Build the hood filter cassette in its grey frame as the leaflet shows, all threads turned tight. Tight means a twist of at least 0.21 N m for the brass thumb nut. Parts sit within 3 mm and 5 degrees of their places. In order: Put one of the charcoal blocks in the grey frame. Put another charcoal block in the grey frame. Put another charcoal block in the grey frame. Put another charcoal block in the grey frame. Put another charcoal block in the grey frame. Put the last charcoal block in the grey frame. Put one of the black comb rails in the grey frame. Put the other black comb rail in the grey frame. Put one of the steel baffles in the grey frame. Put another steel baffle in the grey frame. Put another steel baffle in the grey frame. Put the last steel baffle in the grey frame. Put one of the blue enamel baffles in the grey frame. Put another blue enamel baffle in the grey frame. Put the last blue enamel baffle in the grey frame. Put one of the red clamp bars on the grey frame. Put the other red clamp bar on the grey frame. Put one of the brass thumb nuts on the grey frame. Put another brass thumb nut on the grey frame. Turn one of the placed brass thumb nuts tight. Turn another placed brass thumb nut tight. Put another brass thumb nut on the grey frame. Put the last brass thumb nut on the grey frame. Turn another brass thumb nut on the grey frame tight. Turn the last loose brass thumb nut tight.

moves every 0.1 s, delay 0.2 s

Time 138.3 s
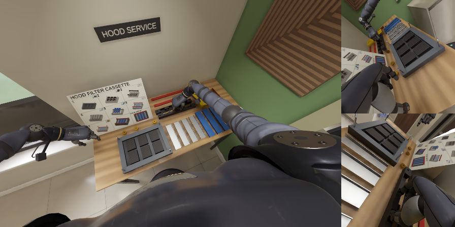C558 R514676367500600500407500463020t515522624i515570625m507544567r490540560l479540554e570607313 L394653299500600500408500461040t515491624i515416626m506456574r490460566l479461560e366563226 E482558

R489468479
R483479469500499499500
R479488460m500501499r500501499l500501499
R476494455
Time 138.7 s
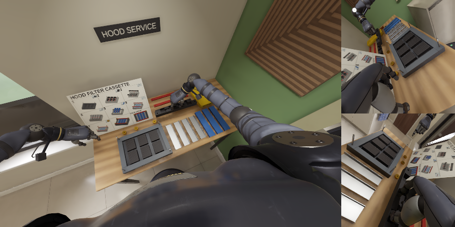C558 R511659360501600500407501463020t515522624i515570625m507544564r490541557l479540552e578606312 L393653299500600500408500461040t515491624i515416626m506456574r490460566l479461560e366563226 E482558

R475496453500500499500
R475496452r499501499
R474497452
R474497452500500500500
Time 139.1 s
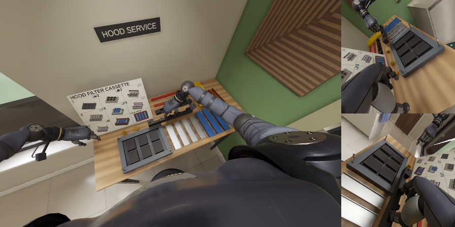C558 R500656341502600501407503462021t515522624i515570625m507545563r490542557l478541551e582610305 L394653299500600500408500461040t515491624i515416626m506456574r490460566l479461560e366563226 E482558

R474497452500499499500
R475496453
R475496453
R475497452500500500500
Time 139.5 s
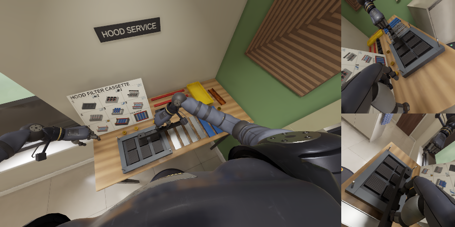C558 R489655319504600501408504461021t515522624i515570625m507545563r490542556l478541551e580615300 L394653299500600500408500461040t515491624i515416626m506456574r490460566l479461560e366563226 E482558

R475497452501500499500
R475497452
R475497454
R478498459
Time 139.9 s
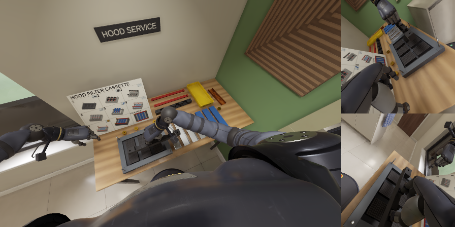C558 R478654298505600502408505462021t515522624i515570625m507545563r490542556l478541551e574620294 L394653299500600500408500461040t515491624i515416626m506456574r490460566l479461560e366563226 E482558

R483500466500499499500
R489504478
R494507489
R498506496
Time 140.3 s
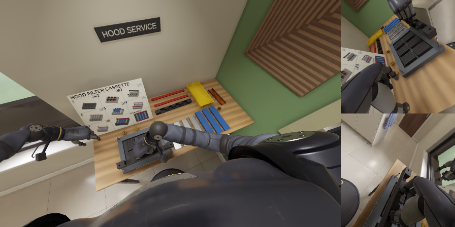C558 R470654281506600503408506461021t515522624i515570625m507545563r490542556l478541551e565625288 L394653299500600500408500461040t515491624i515416626m506456574r490460566l479461560e366563226 E482558

R500504499t500513497r500501500
R501502500
hold
hold
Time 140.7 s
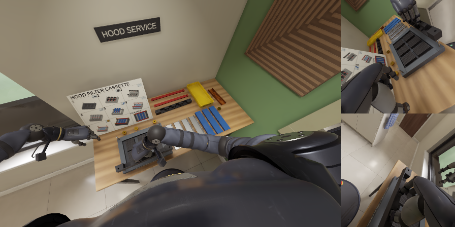C558 R469656279506600502408506461020t515522624i515570625m507545563r490543556l478541551e563626286 L394653299500600500408500461040t515491624i515416626m506456574r490460566l479461560e366563226 E482558

hold
R500502500
R500505500501501500500
R500504500
R501502500
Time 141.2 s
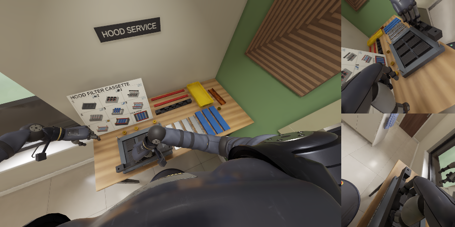C558 R469657280506600503408506461020t515522624i515570625m507545563r490543556l478541551e563626286 L394653299500600500408500461040t515491624i515416626m506456574r490460566l479461560e366563226 E482558

hold
R500501501
R499501500
R498500499
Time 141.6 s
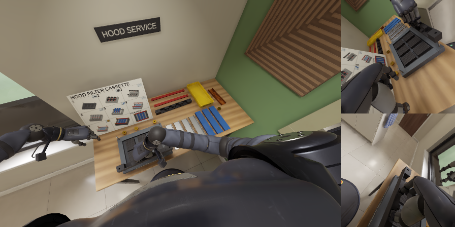C558 R469658280506600503408506462020t515522624i515570625m507545563r490543556l478541551e564626285 L394653299500600500408500461040t515491624i515416626m506456574r490460566l479461560e366563226 E482558

hold
R500500499
R501500499
R501500499
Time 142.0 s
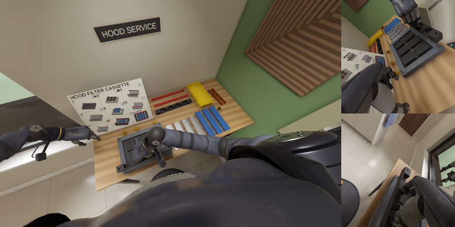C558 R468659280506600503408506462021t514522624i515570625m507545563r490543556l478541551e563626285 L394653299500600500408500461040t515491624i515416626m506456574r490460566l479461560e366563226 E482558

R501500500
R501501501
hold
R500501500
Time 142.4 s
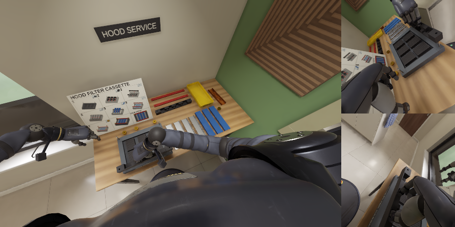C558 R469659279506600503408506462020t514522624i515570625m507545563r490543556l478541551e564626285 L394653299500600500408500461040t515491624i515416626m506456574r490460566l479461560e366563226 E482558

hold
hold
hold
R500501500499500501500
R500503500499500502500
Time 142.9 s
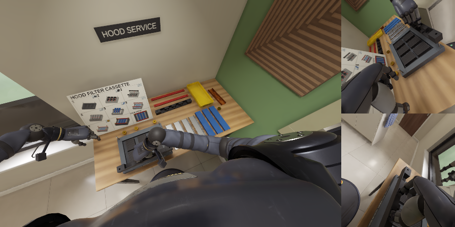C558 R469660280506600503408506462020t514522624i515570625m507545563r490543556l478541551e564626285 L394653299500600500408500461040t515491624i515416626m506456574r490460566l479461560e366563226 E482558

R501503500499500502500
R501502500499500502500
hold
R500501500500499501500
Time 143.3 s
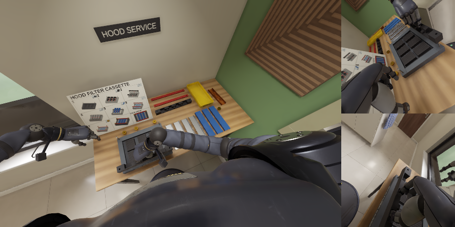C558 R469661279503600502408503462021t514522624i515570625m507545563r490543556l478541551e565627284 L394653299500600500408500461040t515491624i515416626m506456574r490460566l479461560e366563226 E482558

hold
R501500500500500501500
R501500499499501501500
hold
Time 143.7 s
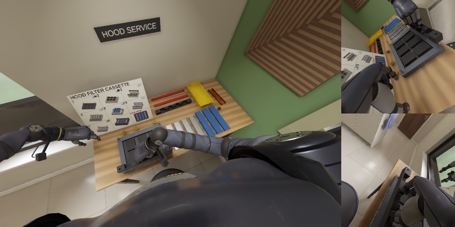C558 R469661280502600501408502461021t515522624i515570625m507545563r490543556l478541551e566626284 L394653299500600500408500461040t515491624i515416626m506456574r490460566l479461560e366563226 E482558

R500501500
R500501501500500501500
R500503500
R500505500
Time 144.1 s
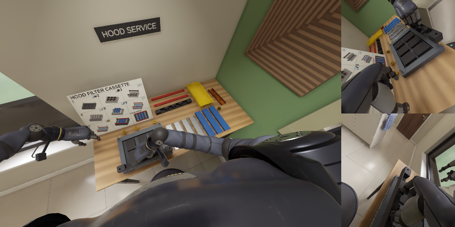C558 R469662280501600500408501462020t514522624i515570625m507545563r490543556l478541551e567626284 L394653299500600500408500461040t515491624i515416626m506456574r490460566l479461560e366563226 E482558

R500507499
R500507499
R500504500
hold
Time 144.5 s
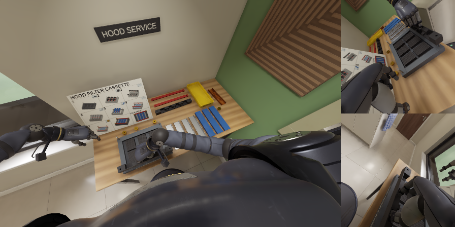C558 R469664280500600500408500462021t514522624i515569625m507545563r490543556l478541551e568627283 L394653299500600500408500461040t515491624i515416626m506456574r490460566l479461560e366563226 E482558

hold
R501502500500500499500
hold
R502502500
R502503500
hold
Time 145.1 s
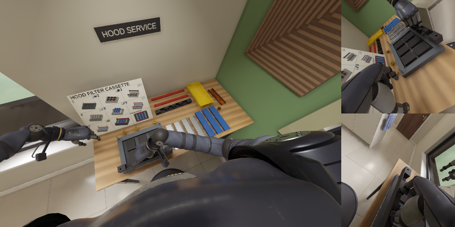C558 R469664280500600501408501462020t514522624i515570625m507545563r490543556l478541551e568627284 L394653299500600500408500461040t515491624i515416626m506456574r490460566l479461560e366564226 E482558

R501503501
R500504500
hold
R500504499t502512498i502489498
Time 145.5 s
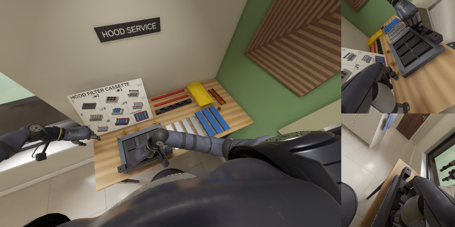C558 R469664280500600501408500462020t514522624i515570625m507545563r490543556l478541551e568627284 L394653299500600500408500461040t515491624i515416626m506456574r490460566l479461560e366564227 E482558

R501504499
hold
R502505499
R502505500
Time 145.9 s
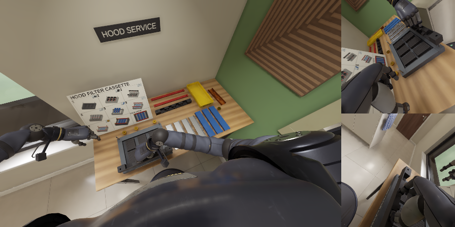C558 R469664280500600501408500462021t515522624i515569625m507545563r490543556l478541551e567627283 L393653299500600500408500461040t515491624i515416626m506456574r490460566l479461560e366564226 E482558

hold
R501504501
R501505501
hold
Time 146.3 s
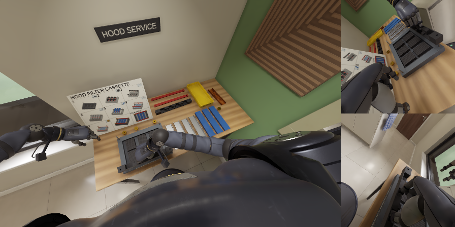C558 R469665280500600500408500462021t515522624i515570625m507545563r490543556l478541551e568627283 L394653299500600500408500461040t515491624i515416626m506456574r490460566l479461560e366564227 E482558

R501505500
hold
hold
hold
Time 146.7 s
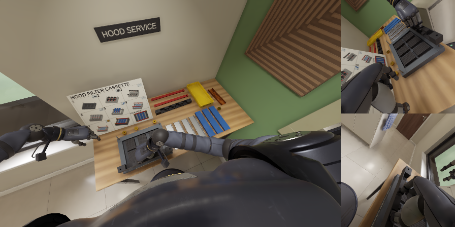C558 R469665280500600500408500462021t515522624i515570625m507545563r490543556l478541551e568627283 L394653299500600500408500461040t515491624i515416626m506456574r490460566l479461560e366564226 E482558

R501504502497500498500
R501503503494500497500
hold
R500500502
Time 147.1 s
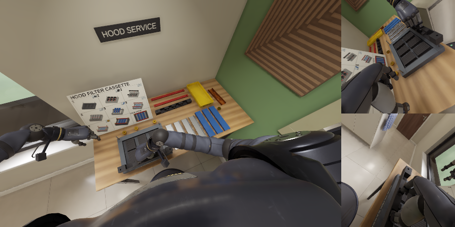C558 R469666280502600499408501462021t515522624i515570625m507545563r490543556l478541551e567627284 L394653299500600500408500461040t515491624i515416626m506456574r490460566l479461560e366563227 E482558

hold
R499500500
R499500499
R499500498
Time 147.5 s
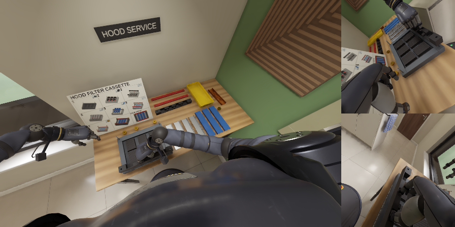C558 R469666280503600495408501462020t515522624i515570626m507545563r490543556l478541551e567626284 L394653299500600500408500461040t515491624i515416626m506456574r490460566l479461560e366563226 E482558

R500500498
R501500499
R502500499
R502500500
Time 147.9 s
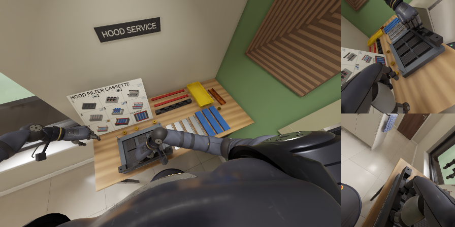C558 R469667280503600495408501462021t515522624i515570626m507545563r490543556l478541551e567626284 L394653299500600500408500461040t515491624i515416626m506456574r490460566l479461560e366563226 E482558

R501501501
R500501502
hold
R500500500
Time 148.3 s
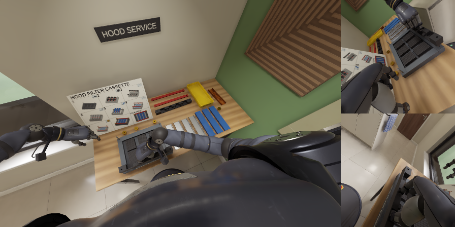C558 R469667280503600495408501462020t515522624i515570626m507545563r490543556l478541551e567626284 L394653299500600500408500461040t515491624i515416626m506456574r490460566l479461560e366563226 E482558

R500501499
hold
hold
hold
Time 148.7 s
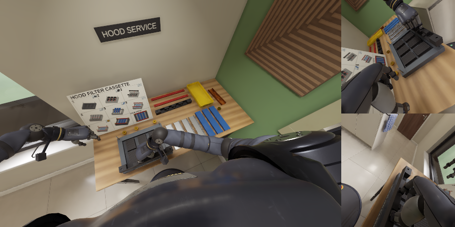C558 R469668280503600495408501462020t515522624i515570626m507545563r490543556l478541551e567626284 L394653299500600500408500461040t515491624i515416626m506456574r490460566l479461560e366563226 E482558

R500502500
R500505500
R500508499
R500511499499500501500t502513497
R500511500
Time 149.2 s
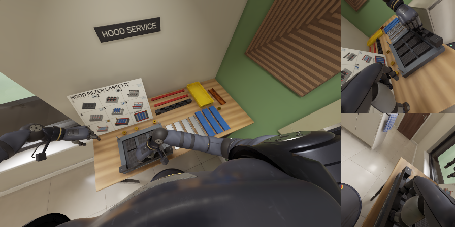C558 R469668280503600495408501462020t515522624i515570626m507545563r490543556l478541551e567627284 L394653299500600500408500461040t515491624i515416626m506456574r490460566l479461560e366563226 E482558

R500509501500500501500
R500506500
hold
R500501500
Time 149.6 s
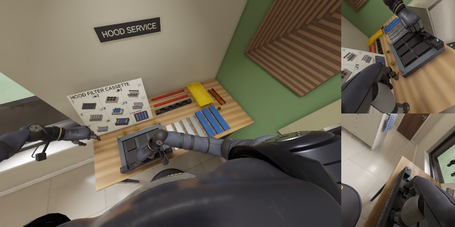C558 R469673280502600494408500462020t516522624i515570626m507545563r490543556l478541551e567627283 L394653299500600500408500461040t515491624i515416626m506456574r490460566l479461560e366563226 E482558

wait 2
R500501500t501509498i500491498
Rt500503500i500497500
Rt500499500i500501500
Rt500498500i500502500
Rt500497500i500503500
R500500500500499500500i500503500
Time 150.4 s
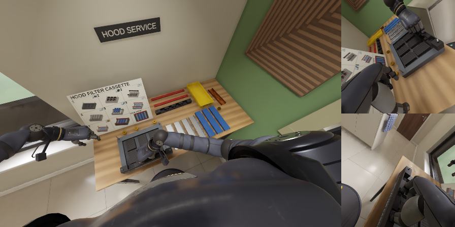C558 R469674280501600495408499461023t515521624i515571626m507545563r490543556l478541551e567627283 L394653299500600500408500461040t515491624i515416626m506456574r490460566l479461560e366563226 E482558

Ri500503500m500500501
R500500500500500500500m500499505r500500503l501498503
R501499500m500500506r500498506l501498506
R501491500m500500506r500499504e500501498
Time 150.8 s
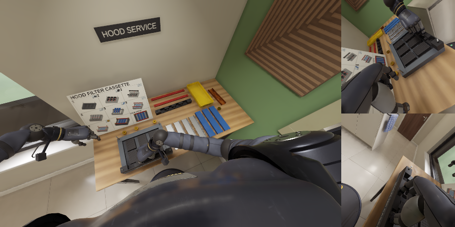C558 R469674280502600495408499461027t515518624i515575626m507545564r490543556l478541551e567627283 L394653299500600500408500461040t515491624i515416626m506456574r490460566l479461560e366563226 E482558

R500483500m500499505
R498474503500502500500m500499504r500500502l500500502
R496469509500504500500i500498500m500500504r500498505l500500503
R492474518500507500500t500505500i501494499m500500502r500499504l500500502
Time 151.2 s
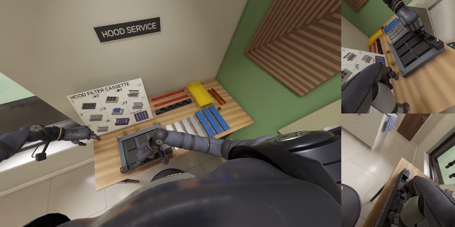C558 R469669280502600495408499461026t515518624i515575626m507544571r490542561l479539557e567627283 L394653299500600500408500461040t515491624i515416626m506456574r490460566l479461560e366563226 E482558

R489484527500511499500t500502500i500498500r500499503
R488493537501515499500t500504499i500496499r500500501
R489499542501517500500t500499500i500502500l501500501
R494501543501518500500
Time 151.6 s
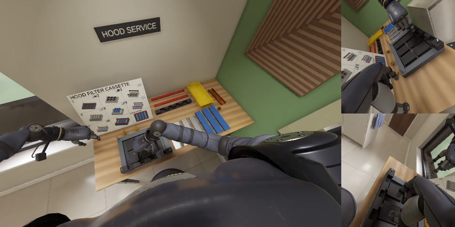C558 R465659289501600495403500474022t515521624i515572625m507543574r490540566l478539559e564626286 L394653299500600500408500461040t515491624i515416626m506456574r490460566l479461560e366563226 E482558

R500503542501518500500
R508504541501518500500
R515505541501518500500
R521507541501519500500
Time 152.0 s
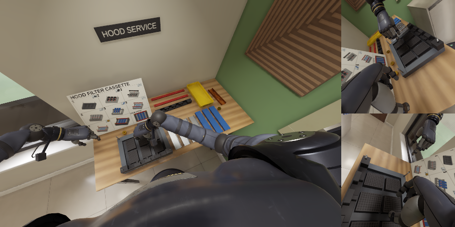C558 R463660308500600495400500501023t515520624i515573625m507543574r490540566l479539560e561625288 L394653299500600500408500461040t515491624i515416626m506456574r490460566l479461560e366563226 E482558

R525507540501519499500
R527507539501518499500
R527507539501518500500
R526507539501518500500
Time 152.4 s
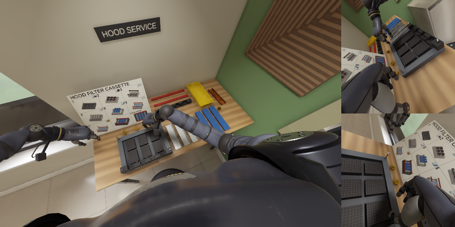C558 R472663326500600496404501530023t515520624i515573625m507543574r490540566l479539560e566625288 L394653299500600500408500461040t515491624i515416626m506456574r490460566l479461560e366563226 E482558

R527508539501518499500e504501497
R526507539501518499500
R526507539501518499500
R526507540502518499500
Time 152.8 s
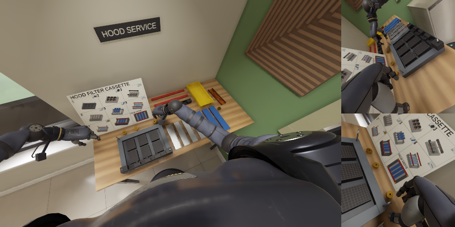C558 R484666344499600497416501555023t515520624i515573625m507543574r490540566l479539560e570624288 L394653299500600500408500461040t515491624i515416626m506456574r490460566l479461560e366563226 E482558

R526507540502518500500
R526507539501518500500
R526507539501518499500
R526507538501518499500
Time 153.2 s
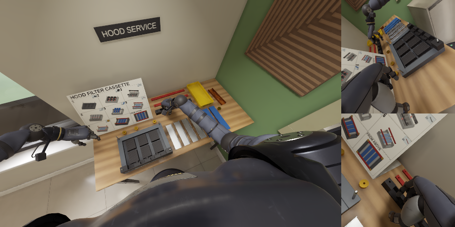C558 R494669360499600499432501573023t515520624i515573625m507543574r490540566l479539560e570624289 L394653299500600500408500461040t515491624i515416626m506456574r490460566l479461560e366563226 E482558

R523506535501516499500
R517504525501512500500
R510502515501508500500
R505501507
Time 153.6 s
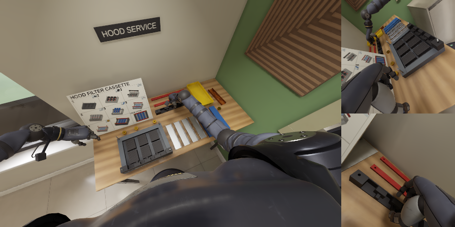C558 R506672378500600499456501590023t515520624i515573625m507543574r490540566l479539560e566623292 L394653299500600500408500461040t515491624i515416626m506456574r490460566l479461560e366563226 E482558

R502500502
hold
hold
R500503500
R500506500
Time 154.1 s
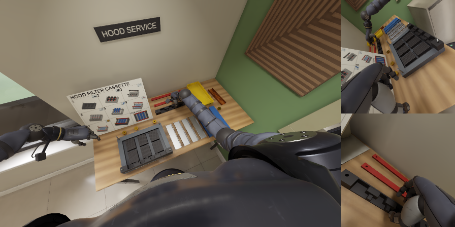C558 R508673381500600500460500592023t515520624i515573625m507543574r490540566l479539560e565622294 L394653299500600500408500461040t515491624i515416626m506456574r490460566l479461560e366563226 E482558

R499511500
R499516500
R499517500
R500515500
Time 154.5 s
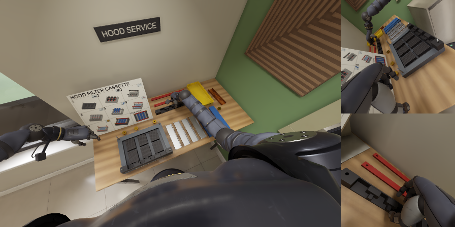C558 R508675381500600500460500592023t515520624i515573625m507543574r490540566l479539560e564623294 L394653299500600500408500461040t515491624i515416626m506456574r490460566l479461560e366563226 E482558

R500511500500500499500
R500507500t500504500i500497500
Rt500505500i500496500
hold
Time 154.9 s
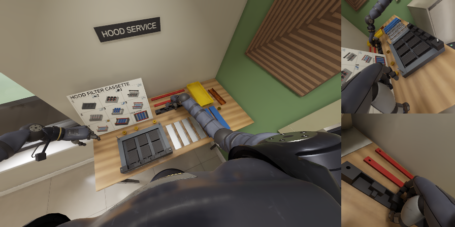C558 R508682381500600500460500592023t515520624i515573625m507543574r490540566l479539560e563623293 L394653299500600500408500461040t515491624i515416626m506456574r490460566l479461560e366563226 E482558

Rt500504500i500496500
Rt500504500i500496500
Ri500496500
Rt500499500i499500500
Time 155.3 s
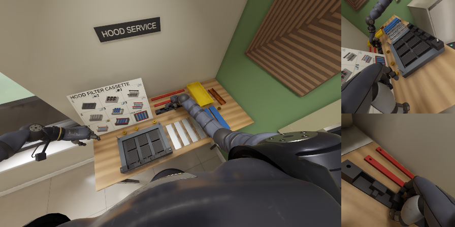C558 R508683381501600500460500592017t515525624i516570625m507543574r490540566l479539560e562623293 L394653299500600500408500461040t515491624i515416626m506456574r490460566l479461560e366563226 E482558

Rt500504499i500496499r500500499l500500499
Rt500508498i501492498m500500497r500500497l500500497
R500499500t501511497i502489497
R500491500m500500497r500500497l501500497
R500481500t501511498m500500497r500500497l501501498
R500466500m500500497l501501498
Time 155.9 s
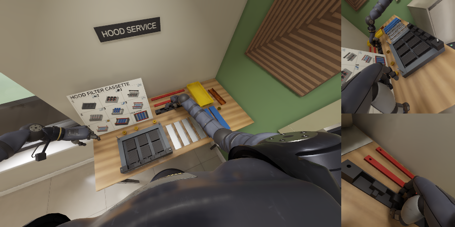C558 R508683381501600500460500592013t515527624i516567625m507543572r490540564l479539557e562623293 L394653299500600500408500461040t515491624i515416626m506456574r490460566l479461560e366563226 E482558

R499455498m500500497r500500497l500500498
R494455494m500500497l500500498
R488463489m500500497r500501497l500500498
R480473482
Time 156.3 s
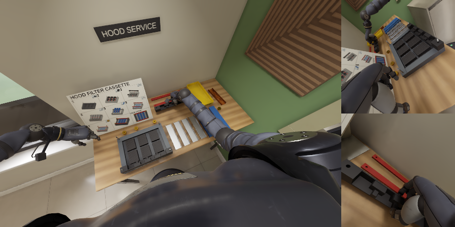C558 R508669380501600500460500592013t515527624i516567625m507543568r490540561l479540555e565622294 L394653299500600500408500461040t515491624i515416626m506456574r490460566l479461560e366563226 E482558

R473483475500500499500m500500497r500501498l500501498
R467492468
R463496465501500499500m500501498r500501498e487505491
R461498463e490502496
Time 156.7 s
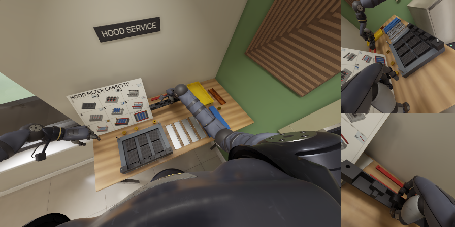C558 R499657373501600500460500592013t515528624i516567625m507544565r490541558l479540553e562623292 L394653299500600500408500461040t515491624i515416626m506456574r490460566l479461560e366563226 E482558

R462498464500500499500e492499503
R462499464m500501500r499501499l500501499e493496510
R462499464500501499500e491494513
R462499463e481498504
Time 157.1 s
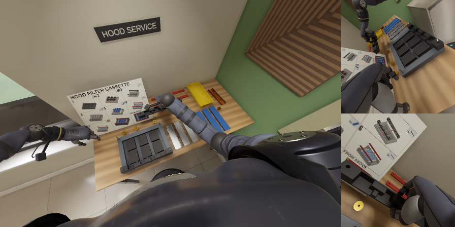C558 R485656359502600501460500592013t515528624i516567625m507544563r490542556l478541552e558625290 L394653299500600500408500461040t515491624i515416626m506456574r490460566l479461560e366563226 E482558

R462499463500500499500e473503493
R462499463e469504488
R463499464500500499500e468502486
R468501469e472501487
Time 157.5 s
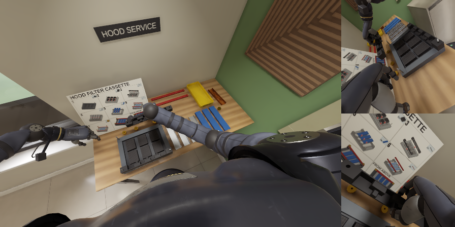C558 R466656341504600502461500592013t515528624i516567625m507545563r490542556l478542551e549624291 L394653299500600500408500461040t515491624i515416626m506456574r490460566l479461560e366563226 E482558

R474502475e479498495
R484505484500500500500e489497503
R492507493e496497505
R498506497500500500500e499499502
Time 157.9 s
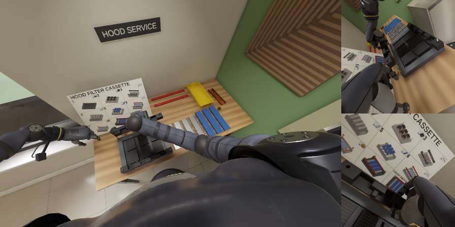C558 R452657327505600502461500592013t515528624i516567625m507545563r490542556l478542551e538624287 L394653299500600500408500461040t515491624i515416626m506456574r490460566l479461560e367563227 E482558

R500504499
hold
hold
hold
